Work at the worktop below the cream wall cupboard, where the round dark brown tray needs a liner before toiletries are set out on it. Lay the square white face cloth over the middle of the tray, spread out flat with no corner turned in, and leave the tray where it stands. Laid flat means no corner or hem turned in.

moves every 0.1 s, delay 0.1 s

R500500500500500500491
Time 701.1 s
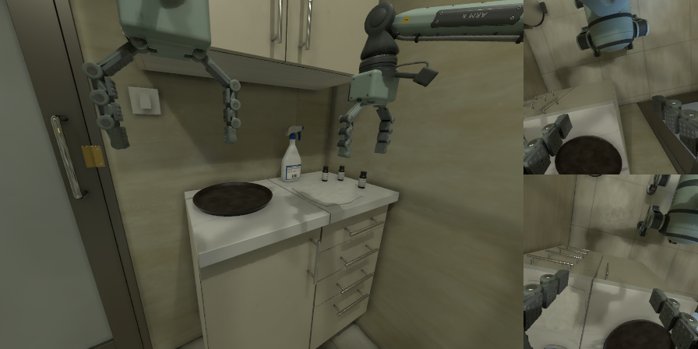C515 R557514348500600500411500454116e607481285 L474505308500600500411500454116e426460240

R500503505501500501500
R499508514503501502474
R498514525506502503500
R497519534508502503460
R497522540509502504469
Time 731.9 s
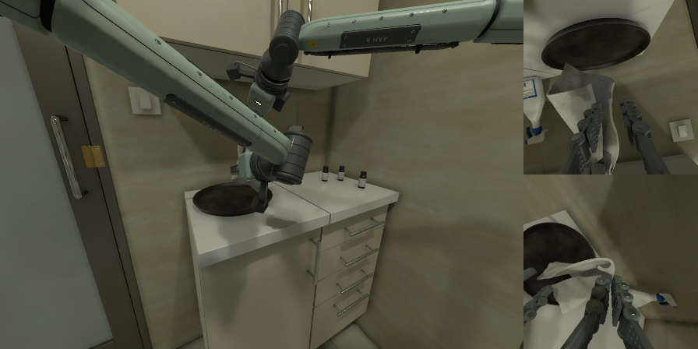C515 R495498380475553581550435558004e589474299 L486527367460528587409500459028e451473265

L496502509
L499501502
L500500500
R500500500 L500500500500500500472
hold
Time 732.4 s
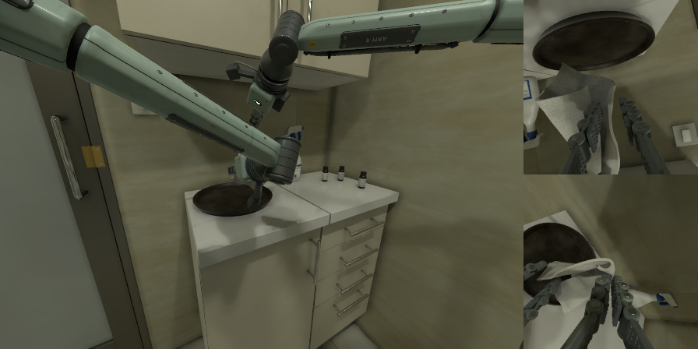C515 R494498380475553581549435558004e589474299 L484529372461528588409500459028e449476269

hold
L500500500
hold
hold
hold
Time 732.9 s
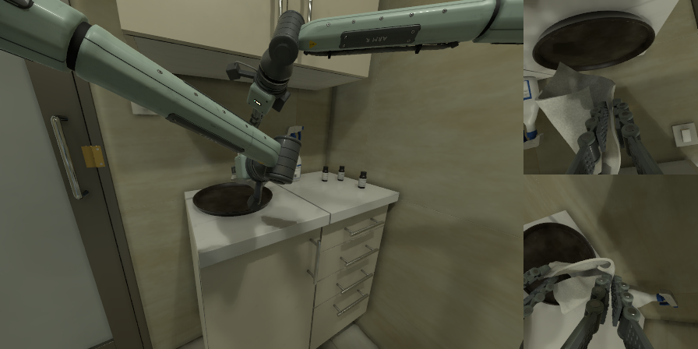C515 R494498380475553581549435558004e589474299 L484529372461528588409500459004e449476269

hold
hold
hold
hold
hold
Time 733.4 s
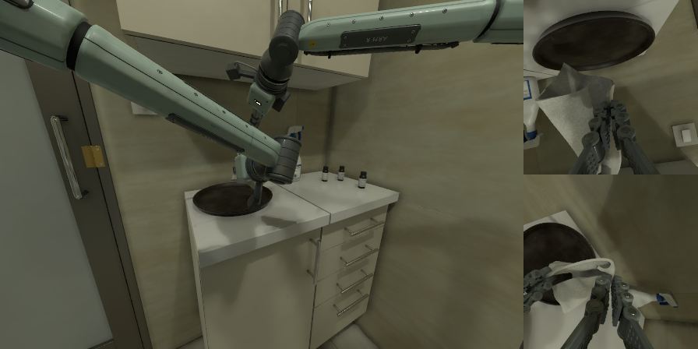C515 R495498380475553581549435558004e589474299 L484529372461528588409500459002e449476269

hold
hold
hold
hold
hold
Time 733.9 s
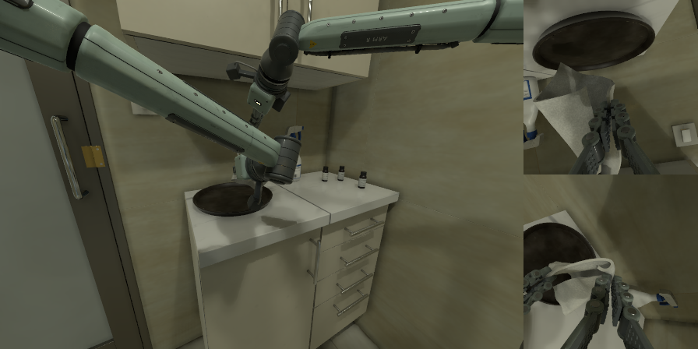C515 R495498380475553581549435558004e589474299 L484529372461528588409500459002e449476269

hold
hold
hold
hold
hold
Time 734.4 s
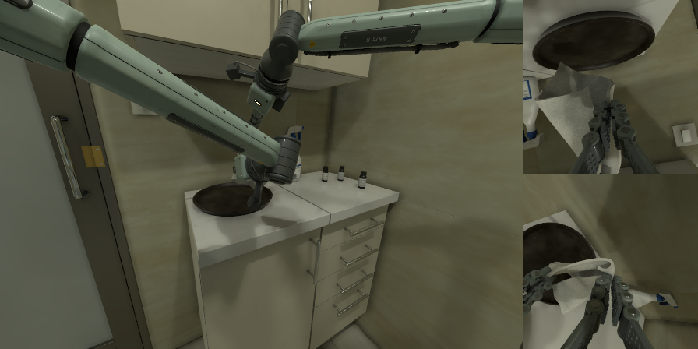C515 R495498380475553581549435558004e589474299 L484529372461528588409500459002e449476269

hold
hold
hold
hold
hold
R504502503502494495500 L498498500500504502500
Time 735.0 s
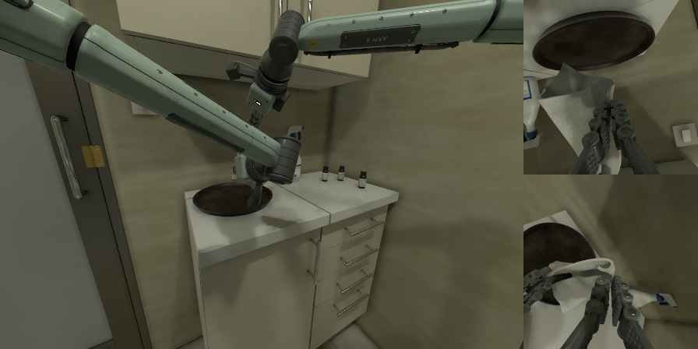C515 R494498380475553581549435558004e589474299 L484529372461528588409500459002e449476269

R508505506503488490500 L496496500499507504500
R510506507503486489500 L496496499498508504500
R509506506504486489500 L496495499498509504500
R509506506504486489500 L496495500498509504500
R508506507504486489500 L496495500498509504500
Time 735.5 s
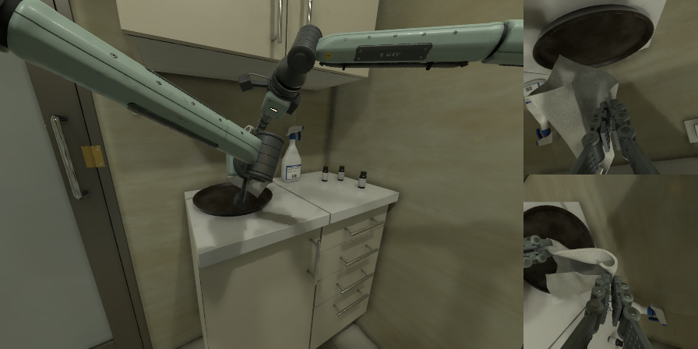C515 R499501383467553578523425562004e595480300 L482526371471528592404493472002e442473266

R509506507504486489500 L496496500498508504500
R508506507505485489500 L496496500498508505500
R508506506505486488500 L496496500498508505500
R508506506506486488500 L496495501499508505500
R507504506506486489500 L496495501499508505500
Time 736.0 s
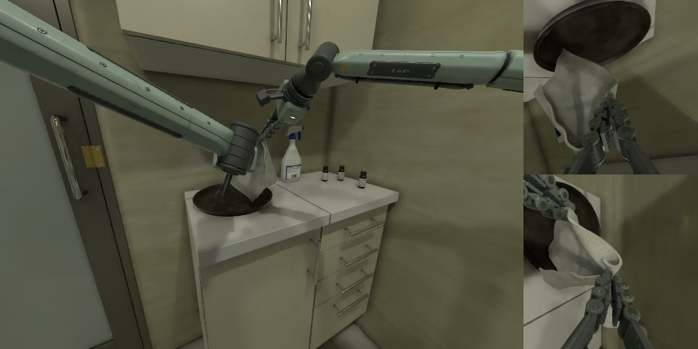C515 R503504387458555572490418557004e601487302 L480524371483529594402484487002e434471261

R507504506506487489500 L497495500499507505500
R505504505507487489500e505512505 L497495500499507505500
R504504505507487488500 L497495501498506505500
R505504505507487488500 L497495502498506505500
R504502504507487489500 L498495502499505506500
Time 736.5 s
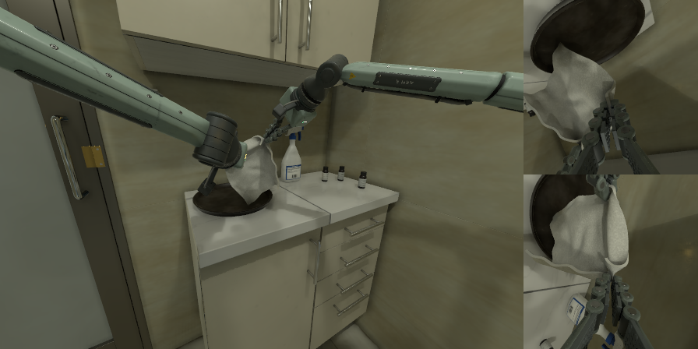C515 R506506390452556567459418539004e605494304 L478521372492530595403474500002e429470258

R503502503508488489500 L498495501499505506500
R503503504508488488500 L499495502499504506500
R502502503508488488500 L499495502499504507500
R502501503509489488500 L500496502498504507500
R501501502509489487500 L499496502498503507500
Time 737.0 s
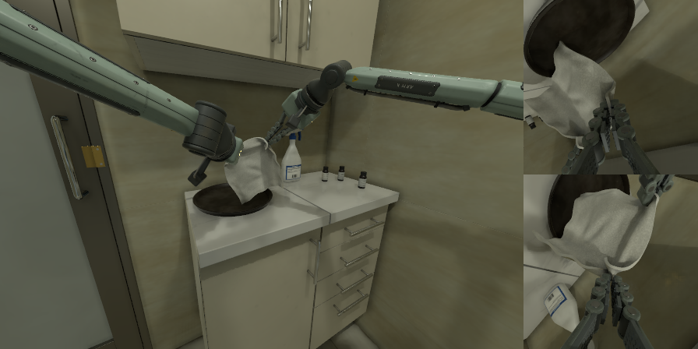C515 R508508392449557564433427512004e606497305 L478519373497532595408462510002e428468255

R501501502509489487500 L499495502499502507500
R501501502509490488500 L500495502499502507500
R501501502509490488500 L500496502498502507500
R500501501509490487500 L500496502499502507500
R500501501509490487500 L500496502499501507500
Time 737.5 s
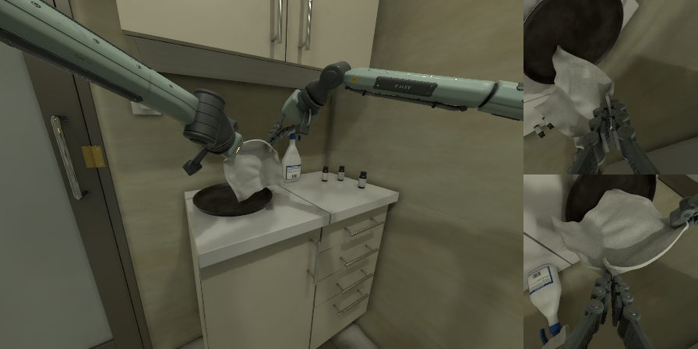C515 R508508393450558564419443488004e605497306 L477516374496534594414452514002e431466253

R500501501510491487500e499502502 L500496502498500507500e512495497
R500501501510491487500 L500497502498500506500e512496497
R499501500509492487500 L500497502499500506500
R499500500509492486500 L500497502499499507500e504501502
R499500500510492486500 L500497501498499507500
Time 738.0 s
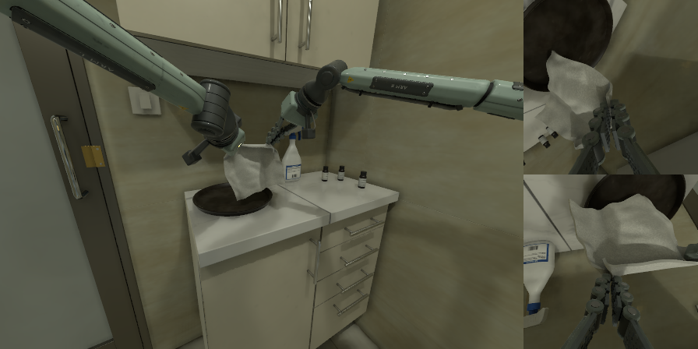C515 R508509393454559566411469466004e604496306 L477514375492535593420442515002e437464252

R499501500509492486500 L501498502498499507500e503502505
R499501500509492486500 L501497502499499507500
R499501500508493486500 L501498501499499506500
R500500500505496491500 L500498501499499504500
hold
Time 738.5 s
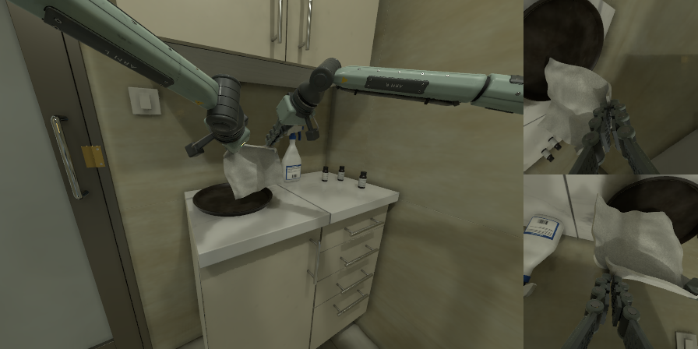C515 R508509393460559570413499450004e603493306 L478513376486537592427433516002e439464254

R500500500
hold
hold
hold
hold
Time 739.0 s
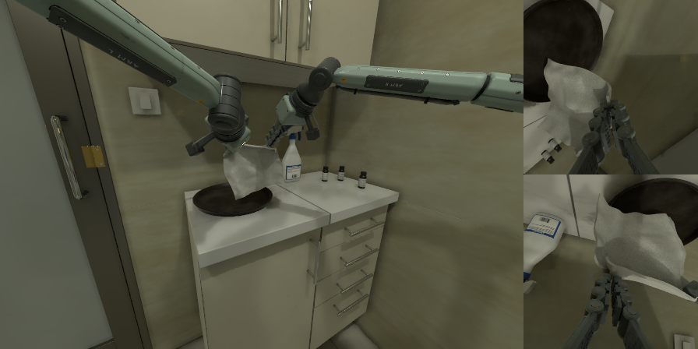C515 R508509393460559570413500450004e602493306 L478513376485537592427433516002e440464254

hold
hold
hold
hold
hold
hold
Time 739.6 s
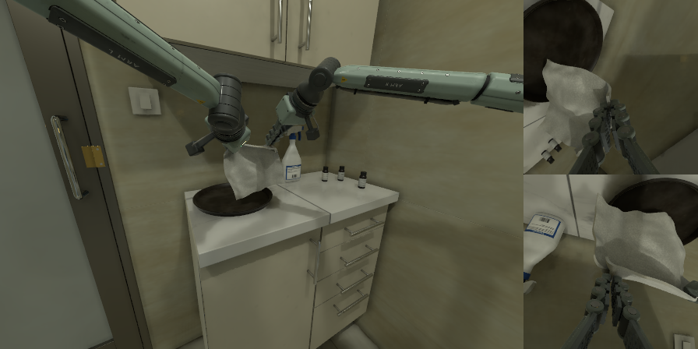C515 R508509393460559570413500450004e602493306 L478513376485537592427433516002e440464254

hold
hold
hold
hold
hold
hold
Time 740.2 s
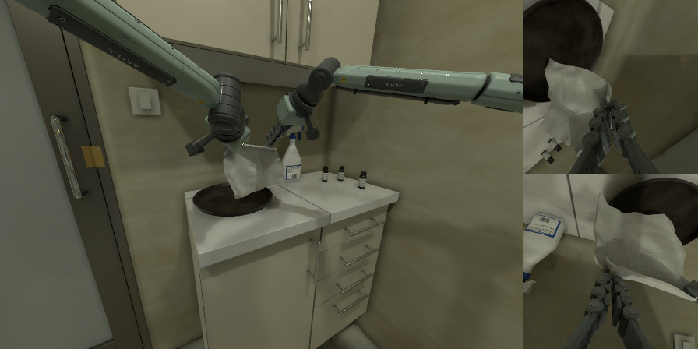C515 R508509393460559570413500450004e602493306 L478513376485537592427433516002e440464254

hold
hold
hold
hold
hold
R495501507501500501500 L496499507501500500500
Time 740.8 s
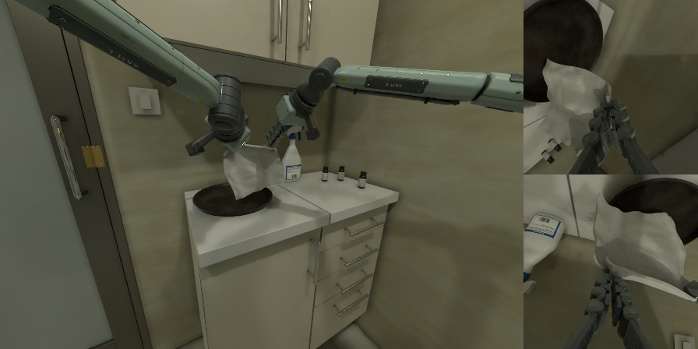C515 R508509393460559570413500450004e602493306 L478513376485537592427433516002e440464254

R490502516503500501500 L491498516502499501500
R485503525504500502500 L485498526503499501500
R481503531505500503500 L482496532504499502500
R477504537505500503500e476497518 L478495537504499502500e490522524
R475504540505500503500e472498521 L476497540504499502500e489527526
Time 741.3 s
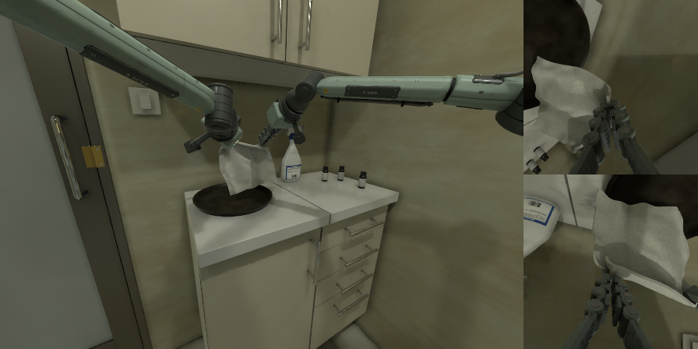C515 R500510405458553573413500450004e596490310 L471511389483533593428431511002e439469260

R474505542505500503500e468498520 L474499542505499501500e489530527
R474504541506500503500e466499520 L475499542505499501500e491533527
R473503541505501502500e463502520 L474500541504499501500
R473504541504501502500 L473502541504499501500
R473504541504501502500 L473502541505499501500
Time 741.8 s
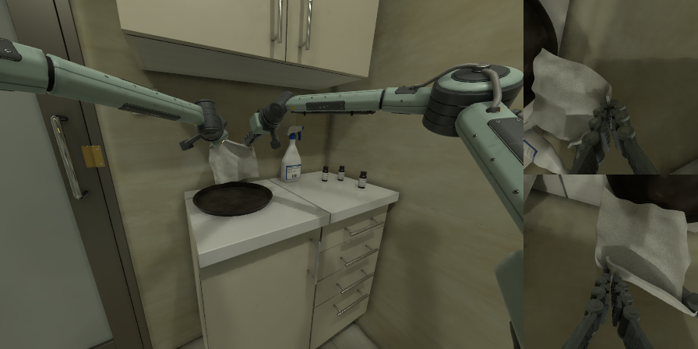C515 R486512428456545578413500451004e577490322 L457511411481527594429430506002e435485274

R475506539504501502500 L476505539504499501500
R485521523503500502500 L485521523e502532516
R497535503 L497535502e489515505
R506532480498500499500 L505531480499499500500
R509522464494499496500e525494490 L508523464495498499500
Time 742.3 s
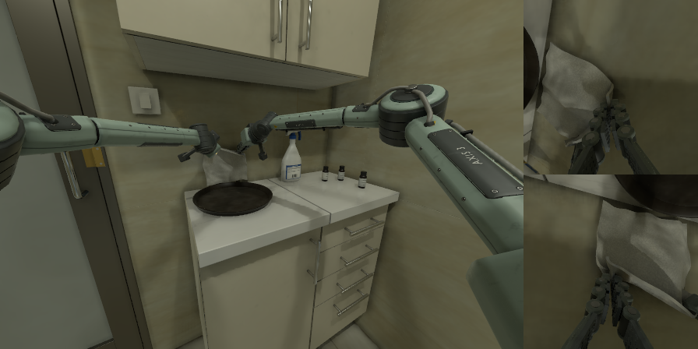C515 R478524439456542579413500451004e563495329 L449522422480523595430429502002e436501284

R511518458491498494500 L510519457492498498500
R512522460488498493500 L512523458489499498500
R513526462486498492500 L513526461488499498500
R513526463485498491500 L514526462487498497500
R514526465484497490500 L515527464487498497500
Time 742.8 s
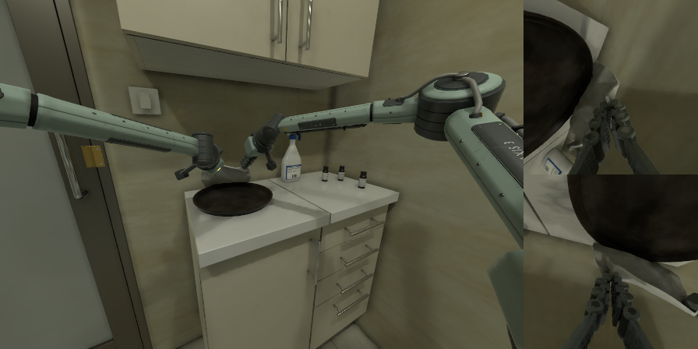C515 R485537416460563566414500448004e576491323 L456536398478541589427433513002e426489274

R515527467484497490500e508504499 L516527466487499497500
R515526469484498490500e506505500 L517525467488499497500
R515525471485498490500 L517523469488499497500
R513523474486498491500 L516523472489499497500
R512522477488498492500 L514522476491499498500
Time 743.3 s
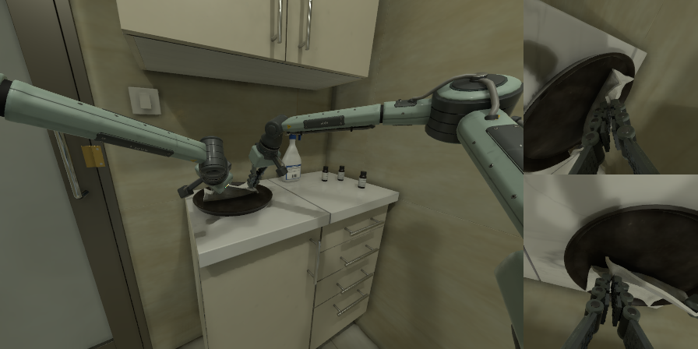C515 R492550401470583547416500445004e579493322 L464548382479558579423440523002e425486272

R509520483492498495500 L510520483494500499500
R505517489496499498500 L506516489496500499500
R502510495 L503510495
hold
hold
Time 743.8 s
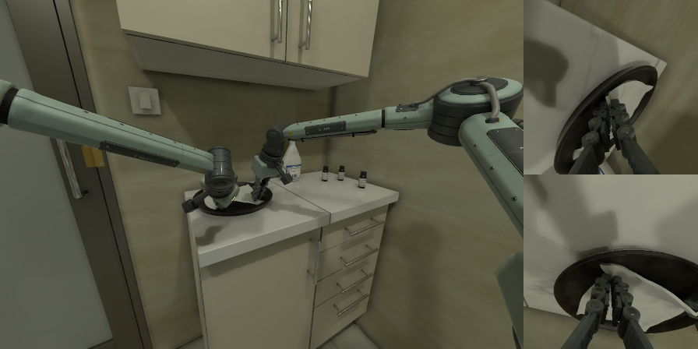C515 R496558394474589538417500444004e581494323 L468556376479564574422443527002e426486273

hold
R500501500 L499499500500500499514
R500501500500500500512 L497497500500500499526
L497496500
R501501500500500500522 L497496499500501500523
L498497499
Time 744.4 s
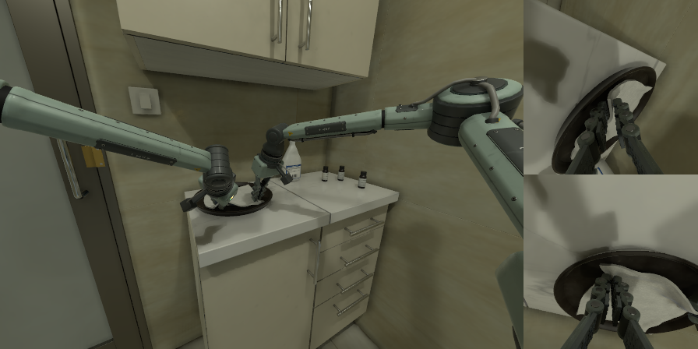C515 R496558394474589538417500444004e581494323 L467555376480564574422444527022e424486272

R501500501500500500528 L499497499
R502500502 L501496496
R503501501 L503494491
R502501501 L507489484
R502499501 L509483479500499500510
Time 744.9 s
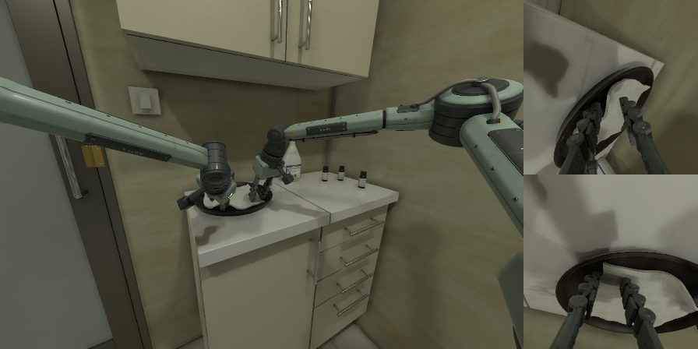C515 R497558395474589538417500444032e581494322 L467553373481564574422444528030e424484270

R502491501 L508475477
R502481500500500500504 L506468476500500500525
R503470499 L500461477e494478476
R507464497500500499520 L495457479499500500536e492480474
R516460492 L493459482
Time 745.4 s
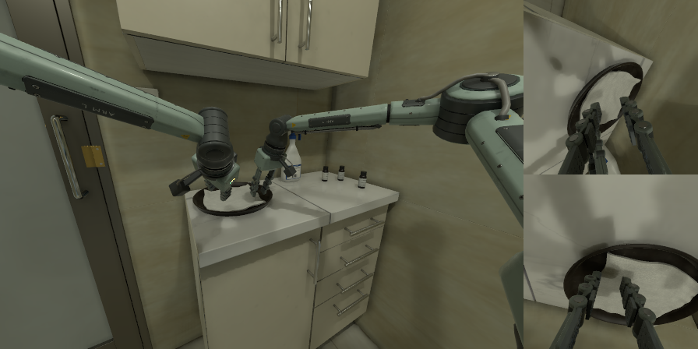C515 R498549395474589538417500444032e583491320 L470536360480564575422444527041e421473257

R524459488500500500533 L492466485500500500522
R527460487 L494475490
R526464487499500500516e519500487 L496485493
R521473489
R514482493 L499499500
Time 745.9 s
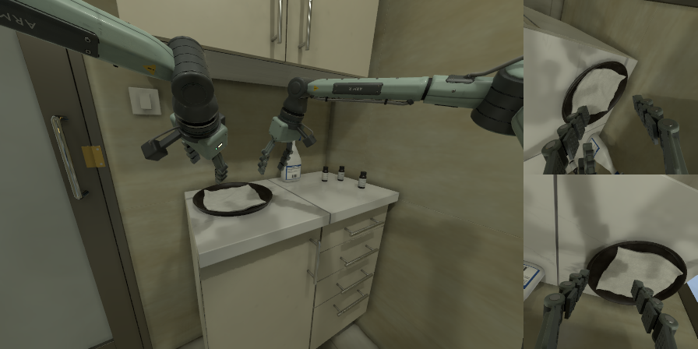C515 R510529389474589538417500444070e591490313 L467522354481564575422444528070e417469251

R507492497
R502498499
hold
hold
hold
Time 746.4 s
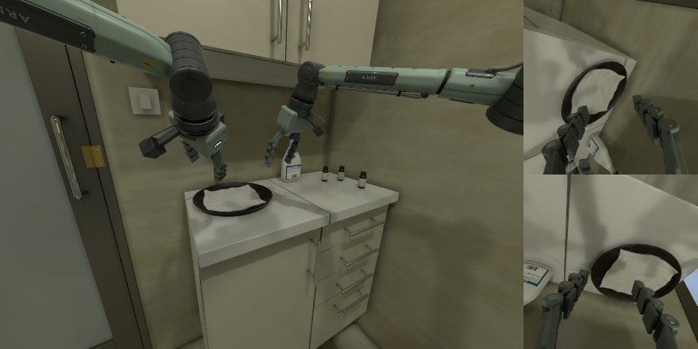C515 R514524387474589537417500444070e593489311 L467522353480564574422444528070e417469250

hold
hold
hold
hold
hold
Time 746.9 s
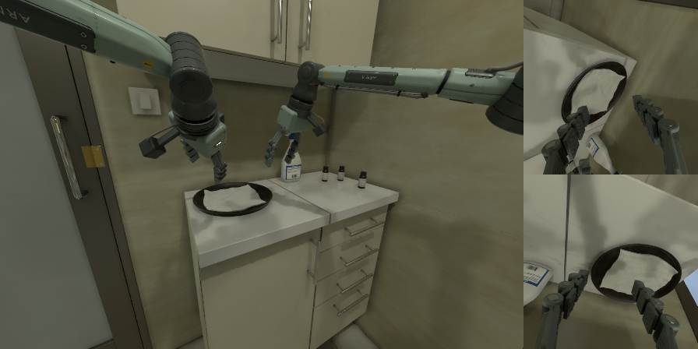C515 R514524387474589537417500444070e593489311 L467522353480564574422444528070e417469250

done
